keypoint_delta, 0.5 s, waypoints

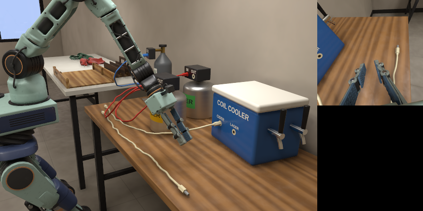R 85 425 909, 52 77 -37, -58 0 -81, 30. Base. Camera 542, 0 32 95, 100 1 0

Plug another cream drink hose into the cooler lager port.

R471527436464501441436500473 B500500500
